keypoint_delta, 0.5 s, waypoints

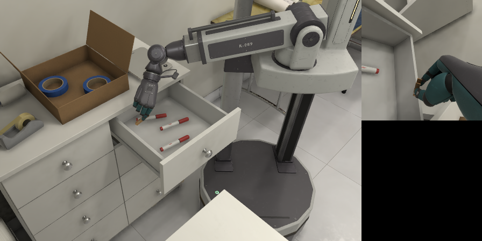R -133 861 937, -34 94 0, -2 -1 -100, 0, tips 14 39 122, 16 62 122, 7 32 72, -8 28 65, -17 31 57. Camera 1025, 0 69 73, 100 -1 0

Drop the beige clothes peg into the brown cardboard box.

R465419522513504490500499492t501512495i502489497m500500499r500500499l500500501
